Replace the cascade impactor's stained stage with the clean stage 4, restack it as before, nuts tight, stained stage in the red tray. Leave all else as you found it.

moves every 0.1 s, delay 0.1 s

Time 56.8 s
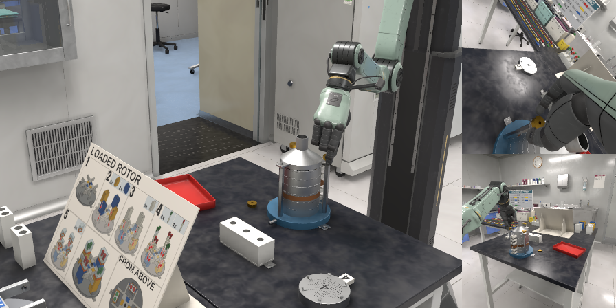C522 R561639590492600503465500406017t519531649i520580650m508553590r487548580e616612686

R501499502
hold
hold
R499501500
Rt501504499i500498500
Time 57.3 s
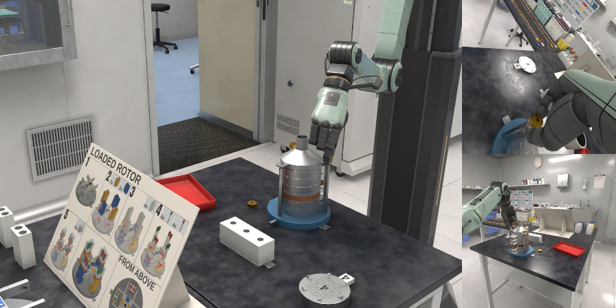C522 R561639591492600503465500406017t519531649i520581650m508553590r487548580e616612686

R500499501t500507499i500496500
Rt500506500
R501499499i500496500
Rt501500500i500498500
Rt501508498i501491498m500500498r500500498
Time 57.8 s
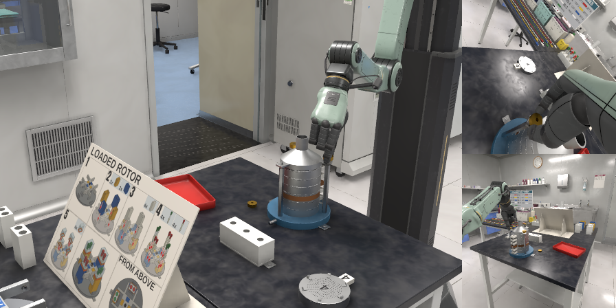C522 R561639591492600503465500406010t519536649i520578650m508553590r487548580e616612686

Rt502516495i503485495m500499496r500500496
Rt502519494i503482494
R500500500m500500496r500500496
Rt502519494i503481494m500500496r500500497
Rm500500496r500500497
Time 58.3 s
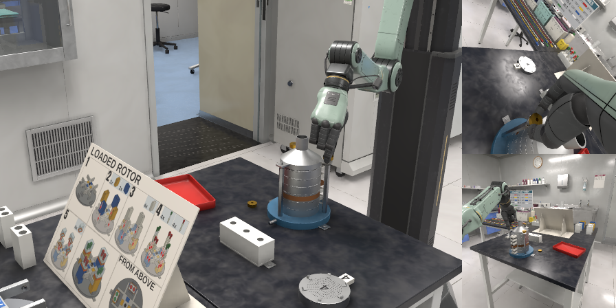C522 R561639591492600503465500406007t520538648i521576650m508552585r487548575e616612686

Rm500500496r500501497
hold
R500499500m500500496r500501497
R500497500500496500500
R500497500500483500500m500501497r500501497
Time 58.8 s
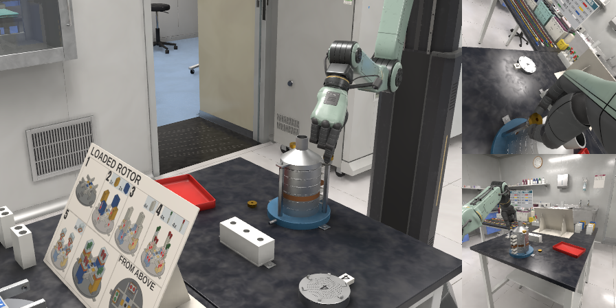C522 R561639591492600503466500406007t519538648i522576650m508552579r487550570e616612686

R500498500500473500500
R500497501500469500500
R500495501500472500500m500501499r500501499
R500492500500485499500
R501488499
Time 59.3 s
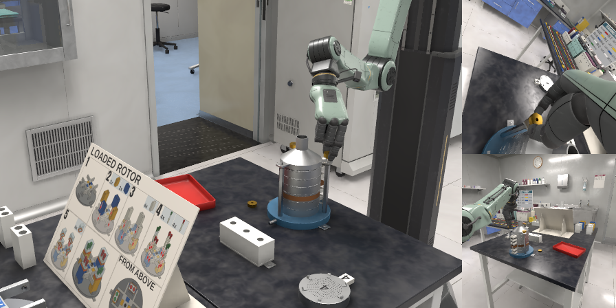C522 R561637591491600499512500401008t519538648i522576650m508554576r487551567e610610684

R502483499500503500500
R508484495500506500500
R522500486500509499500
R534518477500511500500
R537529476500512500500
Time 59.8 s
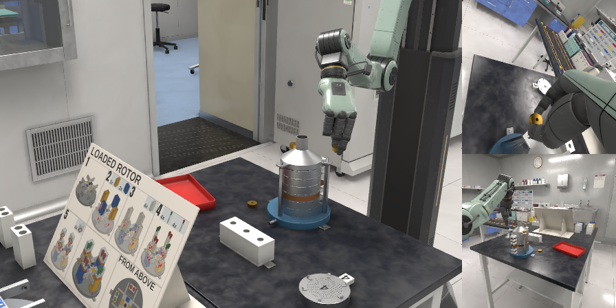C522 R568633587492600499502500400008t519538648i522576650m508554576r487551567e611610682

R533534479500513500500
R526540483500513501500
R520546487500513501500
R514550491499512500500
R511552494499510500500
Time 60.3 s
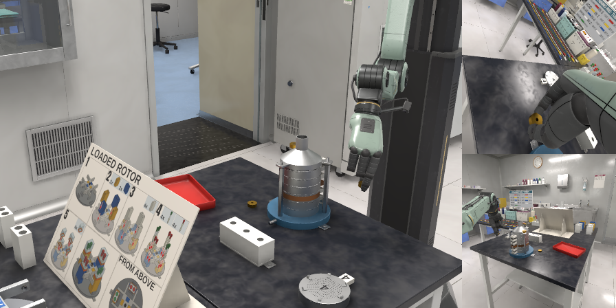C522 R583654577492600503478501402008t519538648i522576650m508554576r487551567e620612684

R507550497499509500500
R503544498498508501500t503519494i502481494
R501534500499505501500
R500524501
R499515500
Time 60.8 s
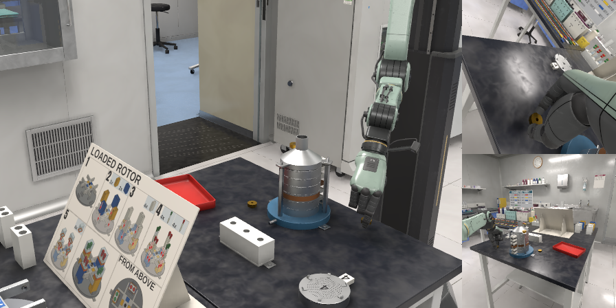C522 R585678575492600504465501406008t520538648i521576650m508554576r487551567e623613685

R500510501
R500505501
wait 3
Rt502517495i503483495
Rt501508498i501492498
Rt500499500i500501500
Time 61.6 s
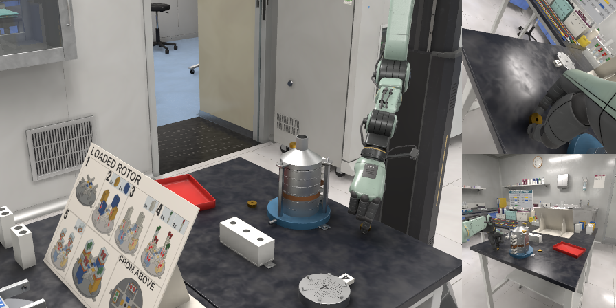C522 R585681575492600503465500406008t520538648i521576650m508554576r487551567e623613685

hold
Ri500501500
Rt500500499i500501500
Rt500499500i499502500
Rt500494500i499506500m500499502r500499502
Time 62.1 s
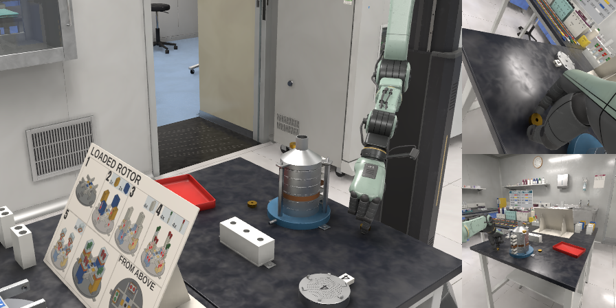C522 R585681576492600503465500406011t520535648i521577650m508554576r487551567e623613685

Rt500490500i499510500m500500502r500498506
Rt500493500i499511500m500499508r500499507
Ri499508500r500499507
Ri499505500m500500507r500499506
Rm499500506r500499505
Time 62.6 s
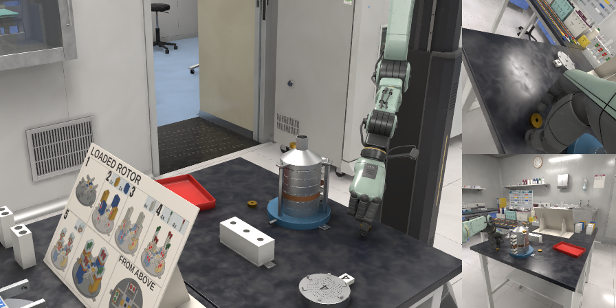C522 R585681576492600503465500406025t520527648i519589650m508553583r487549575e623613685

R500491500i499500500
R500478500500501500500i500499500
R500463500499505500500i501495500m500500501
R500450500499511499500m500500501
R497443503500515499500i500496500
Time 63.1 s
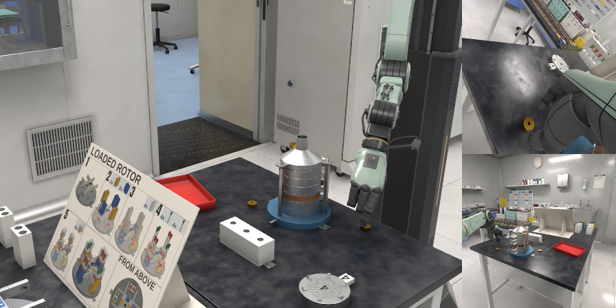C522 R585672575492600502462499407026t520526648i519590650m508552588r487548580e624613686

R493440506500516499500
R486441511499517499500
R479444518499519499500
R472451525500519498500
R466458531500518498500i500499500
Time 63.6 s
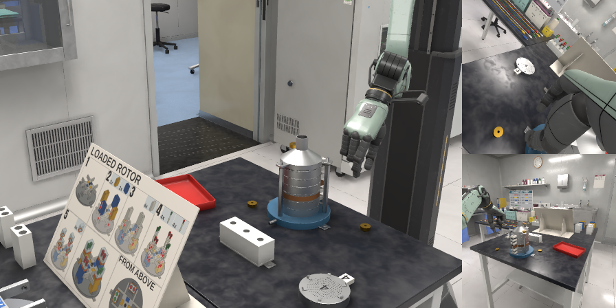C522 R579640581494600501435497424024t520526648i520587650m508552589r487548580e623612683

R460466535500518499500
R457473538500517499500
R455481540501516499500
R454488542501517499500
R457504539500521499500
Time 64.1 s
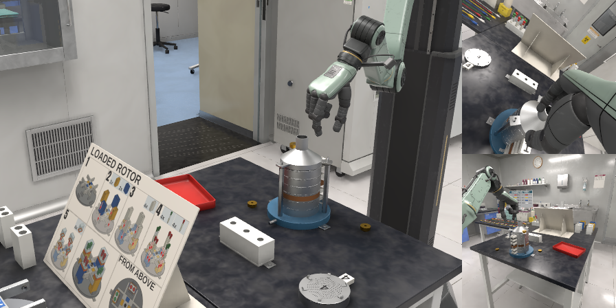C522 R558623600498600501414499448024t520526648i520587650m508552589r487548580e617611683

R463523533499524499500
R476535522500520500500
R489537510500513501500
R497530503500507501500
R499519501
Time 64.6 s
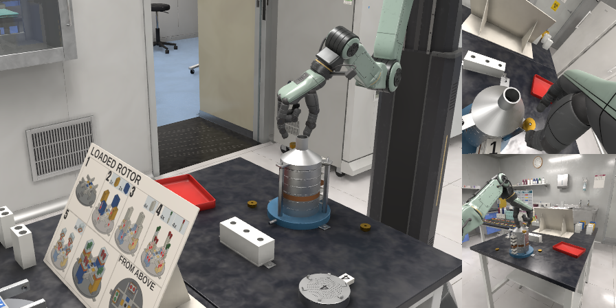C522 R542634614500600500402500481024t520526648i520587650m508552589r487548580e616613688

R500510500
hold
hold
hold
hold
R501500500
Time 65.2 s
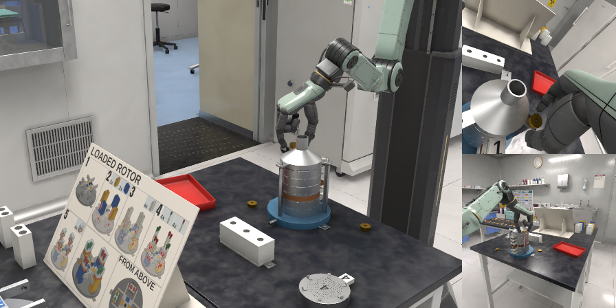C522 R542640614499600500401499483024t520526648i520587650m508552589r487548580e617613690

R501500501
hold
hold
R498499511t500499500
R499499520t499503500i500496500
R511499519i500495500
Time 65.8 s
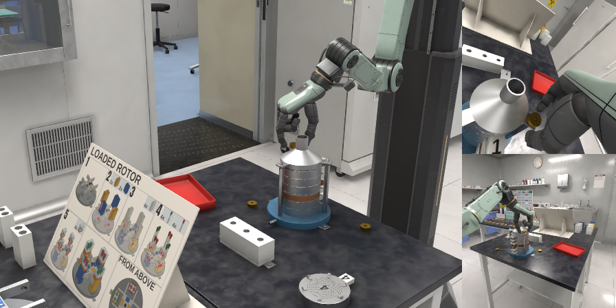C522 R541639616499600500401499483024t520526648i520587650m508552589r487548580e618613691

R520500510t500504500
R508500491t500503499i500496499
R493500474t502516497i503483496m500500498r500500498
R505499471t500501500i500499500m500500501r500500501
R521497471t500505499i501490498m500501500r500500499
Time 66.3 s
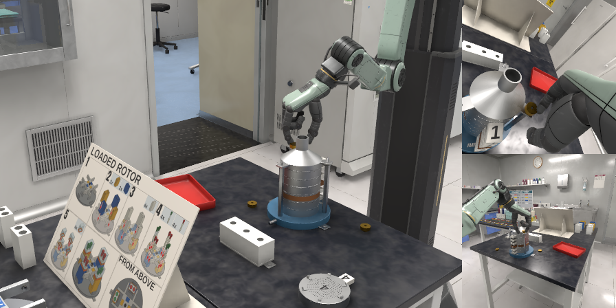C522 R544639618499600500401499484014t520534647i520582650m508552588r487548579e619614692

R496499478500499499500t501513496i504473493m500500497r500500497
R462499489t503524492i506463489
R471501507t499490503i499508502m500500502r500500502
R495503523i497518505m500500503
R491503529
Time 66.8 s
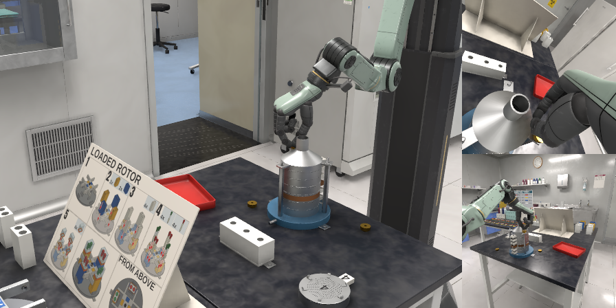C522 R538638610500600500401500483000t522548644i523565646m508552587r487548577e614611685

R481504530t489481504i499505501m500500501
R509505527502501500500t486486502
R540506522t479492501
R528508501t482495500
R502500477t494504500
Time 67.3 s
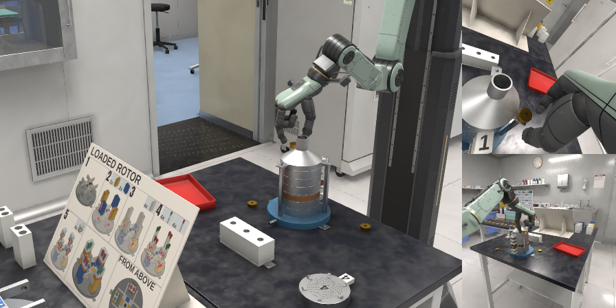C522 R543639621501600499401501485022t523525649i520581650m508552590r487549580e620614694

R509499470t500506500
R523499473t503506500
R495499481i501491499
R459498491500499500500i501489498
R470501508i501495499
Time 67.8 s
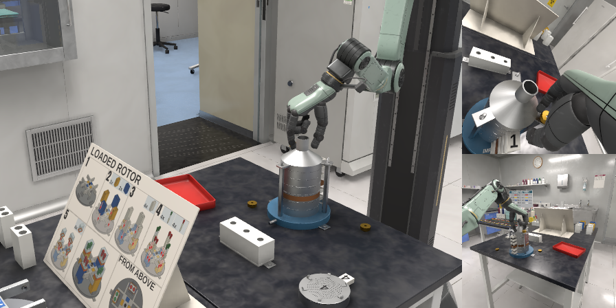C522 R546639609499600500401500484018t519530649i520584650m508552589r487549580e617612687

R496503522i500499500
R492503528i500501500
R480503529t493501499
R506503524t492508498
R539502512t496510498
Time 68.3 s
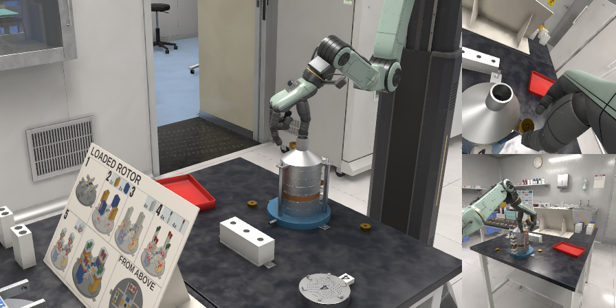C522 R536639618500600500401500484024t521523650i521580650m508552589r487549580e615613689

R530501493t500502500
R505499476
R510498471t502499501i499501501
R522498474t501499500
R494499481i501490499
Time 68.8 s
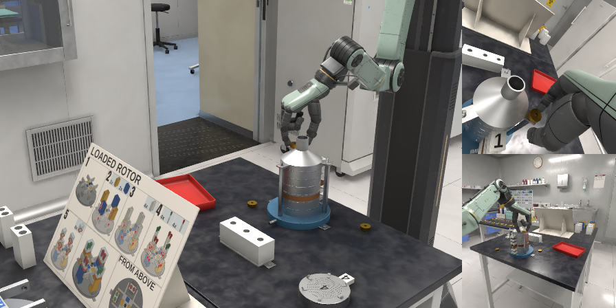C522 R545638614499600500401499484020t519532649i519590651m508552590r487549580e619613690

R460499491i501488498
R471500507i501496499
R497503522i500501500
R492503528
R479503529
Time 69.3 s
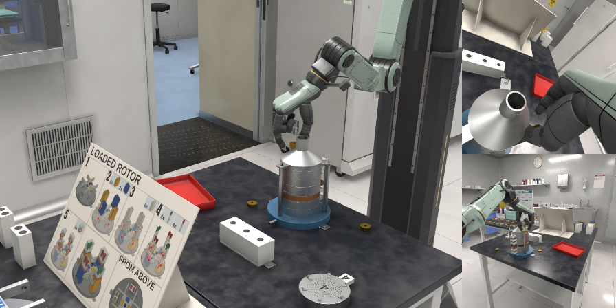C522 R539638612500600500401500483016t525531649i521580650m508552589r487549580e615612687

R506503524t493508499
R540502512t497511499
R530501493t500503500
R505499476t501500500
R511498472
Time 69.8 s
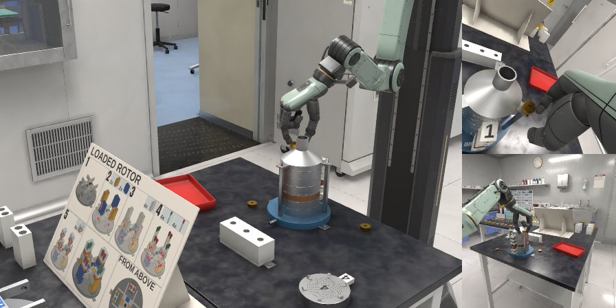C522 R545639620499600500401499484015t518533649i520581650m508552590r487549580e620614694

R522498475t501499500
R493499481i502490499
R460499490i501488498
R472500508i500496499
R498502523i499500500
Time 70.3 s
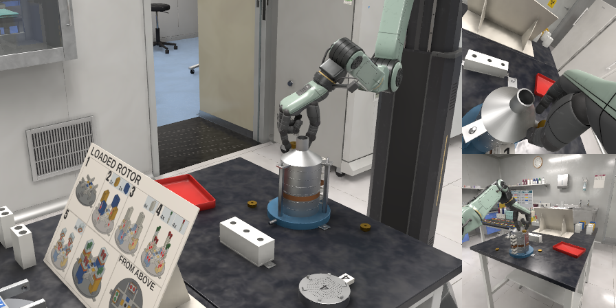C522 R540638608500600501401500484016t519531649i521580650m508552589r487549580e614611684

R493503528i499502501
R479503529t493500500
R506503524t492507499
R540502512t496510499
R531501493t500503500
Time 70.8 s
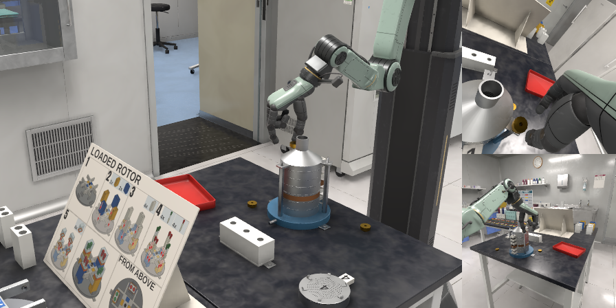C522 R537639620500600500401500484019t518529649i520582650m508552589r487549580e617613692

R505498476t502500500
R510498472
R522498475
R494499482i501490498
R460499490i501488498
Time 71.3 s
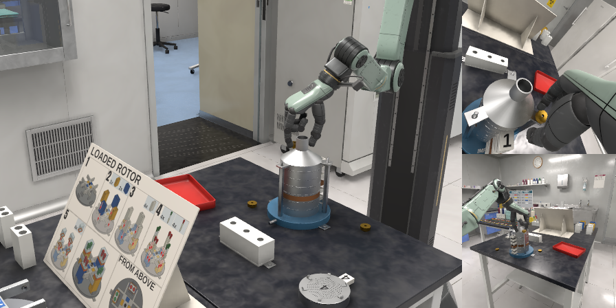C522 R548638611500600500401500484021t519531649i519590651m508552590r487549580e619613689

R471500507i500496499
R497503523i500501500
R493503529
R480502529t494501500
R506502523t492508499
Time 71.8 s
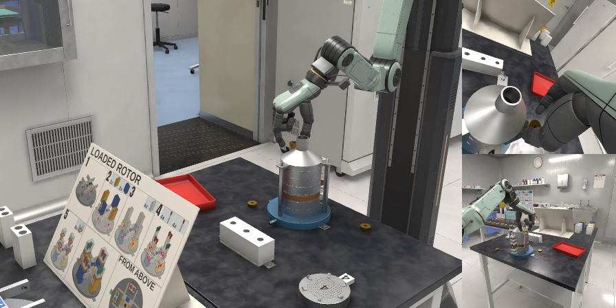C522 R538638615500600500401500483024t525524650i520580650m508552590r487549580e615612688

R540501512t496511498
R531501494t500503499
R505499477t502500500
R511499472
R522498474
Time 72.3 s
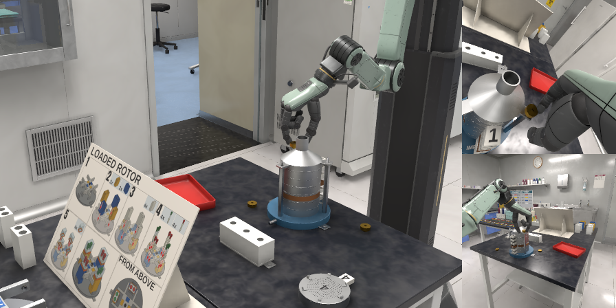C522 R544638617499600500401499484017t519532648i520585650m508552590r487549580e619614692

R494499481i501490499
R460499491i501489499
R471500508i500497500
R497503523i500501500
R492503528
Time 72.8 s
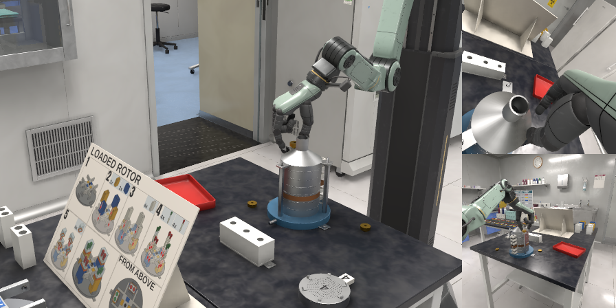C522 R538638610500600500401500484015t521531649i520580650m508552589r487549580e614611685

R478502529t493500500
R494502521t491508499
R520502507t496512498
R524501491t500503499
R514499480t502500500
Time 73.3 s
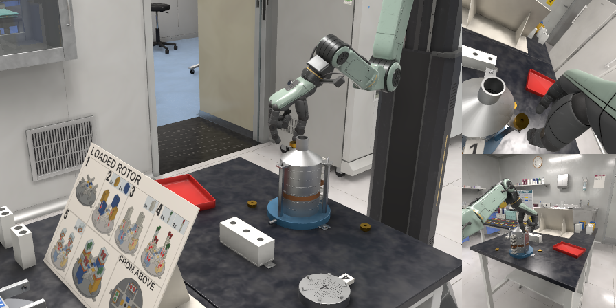C522 R538639620500600500401500484016t517531649i520581650m508552590r487549580e617614692

R505499484
R500500494
hold
hold
hold
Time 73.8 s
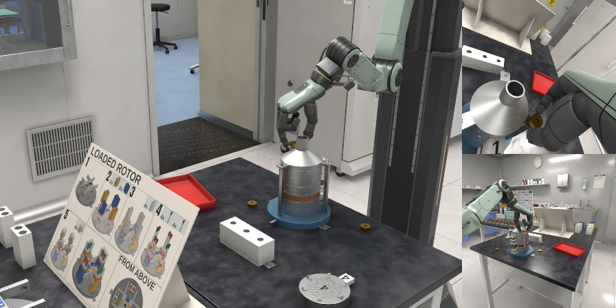C522 R542639614500600500401500484016t519531649i520581650m508552590r487549580e617613689

hold
R501501499
hold
hold
hold
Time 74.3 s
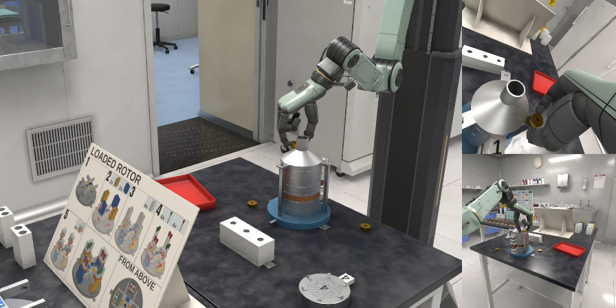C522 R542639614500600500401500484016t519531649i520581650m508552590r487549580e617613689

hold
hold
R498500512
R498500522
R510500519
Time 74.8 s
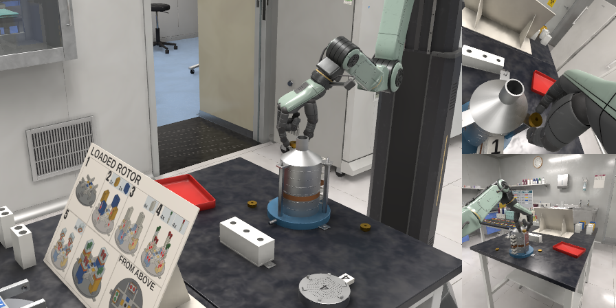C522 R542639616500600500401500484016t519531649i520581650m508552590r487549580e618613691

R520500510
R509500490
R494500474
R505498471
R521498473
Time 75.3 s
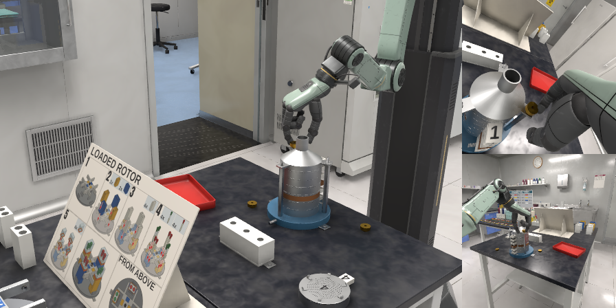C522 R545639618499600500401499484019t519531649i519586650m508552590r487549580e619614692

R495499481i501490499
R460499490i500489499
R469500507i500496500
R495503522i500501500
R491503528
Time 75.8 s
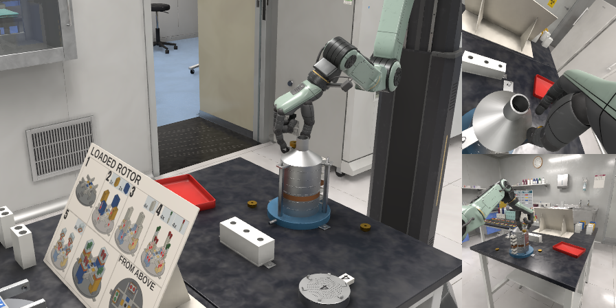C522 R539638610500600500401500484015t520531649i520579650m508552589r487549580e614611685

R479501527
R507500520t498508499
R541501510
R530501492t500501500
R504499476
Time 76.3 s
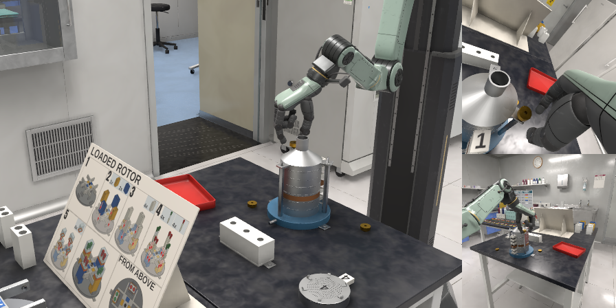C522 R543639621500600500401500484016t519532649i520581650m508552590r487549580e620614695

R509498472
R522498474
R494500482i501491499
R459499491i500492499
R470500507i500498500
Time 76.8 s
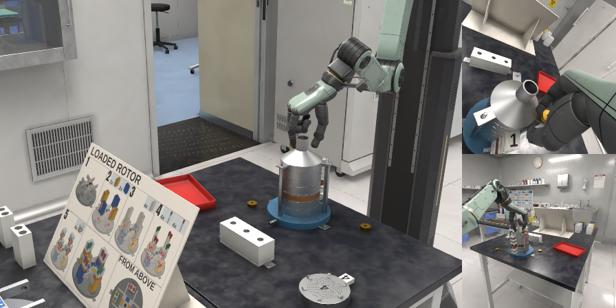C522 R546638609499600500401499484016t519532649i520582650m508552589r487549580e617612687

R496503522i500501500
R492503528t499500500
R477501526
R494500517t497507498
R522501505t500506499
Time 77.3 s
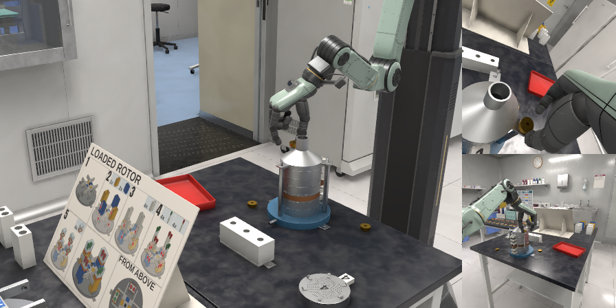C522 R535638618500600500401500483021t519527649i521581650m508552590r487549580e614613689

R525501490t500501500
R513500480
R504500484t501499500
hold
hold
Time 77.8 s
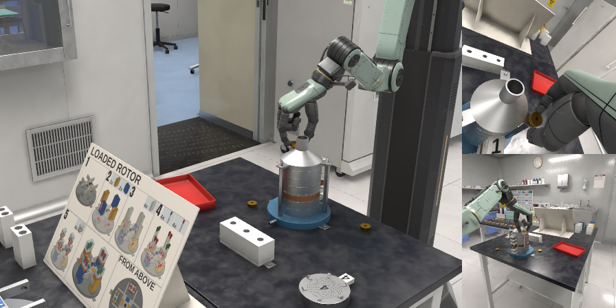C522 R542639614499600500401499484016t519531649i521581650m508552590r487549580e617613689

hold
hold
hold
Rt500503500i500498500
Rt500504500i500496500
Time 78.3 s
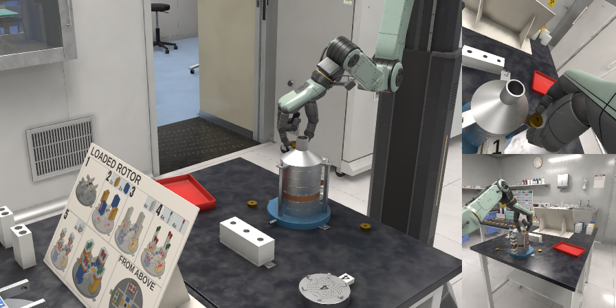C522 R542639614500600500401500484016t520531648i521581650m508552590r487549580e617613689

Rt500504500
Rt500504500i500496500
Rt500503500i500501500
Rt500503500
Ri501495499
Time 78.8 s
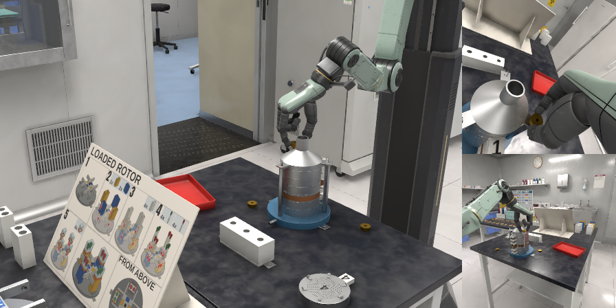C522 R542639614500600500401500484010t520536649i521578650m508552590r487549580e617613689

Rt501509498i502486497m500500497r500500497
Rt502516495i503480494m500499496r500500496
Rt502519494i503480494m500500496
Rt502519494i503480494m500500496r500500497
Rm500500496r500500497
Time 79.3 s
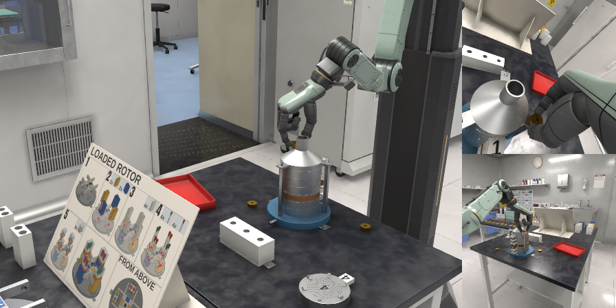C522 R542639614500600500401500484007t520538648i521576650m508552586r487549576e617613689

R500499500m500500496r500500497
Rm500500496r500501497
Rm500500496r500501497
R501498500
R501497500500493500500m500501497r500501497
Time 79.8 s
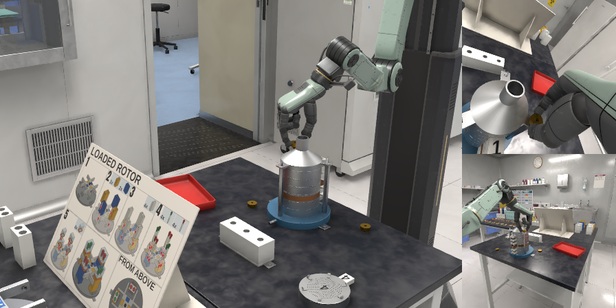C522 R542639614500600500401500484007t520538648i521576650m508552579r487549571e617613689

R500497500500480500500
R500497501500471500500
R500497501499468500500m500501499r500501499
R500495500499476500500
R500492500500489500500
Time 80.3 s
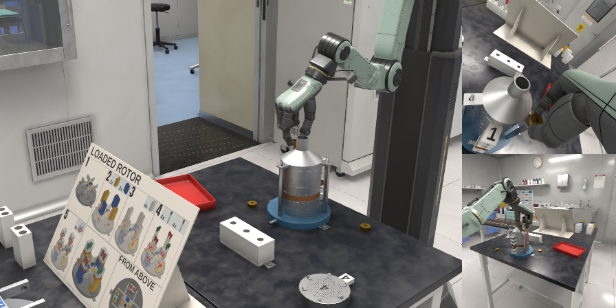C522 R542637614500600500415500447008t519538648i521576650m508554576r487551568e617614694

R500486501
R499479503500501499500
R493485513499503499500
R485501527500506500500
R484521533500507500500
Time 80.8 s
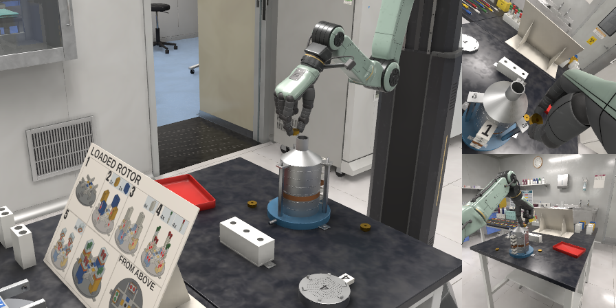C522 R541630617500600500419500441008t519538648i521576650m508554576r487551568e615613693

R487535527500507500500
R491544518500507500500t504519494
R495549510500506500500
R498551506500505501500
R499551503500504501500
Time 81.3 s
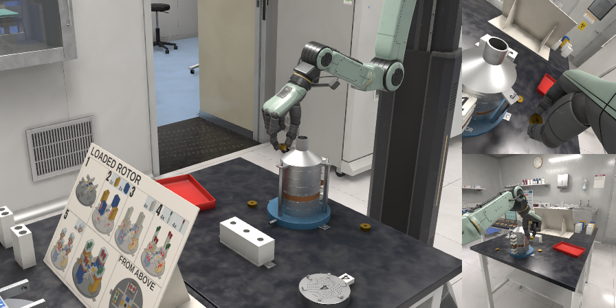C522 R534649629501600499413501451008t520538648i521576650m508554576r487551568e621615701

R500550502500504501500
R500546501500504501500
R501539500500503501500
R501528499500502501500
R501518499
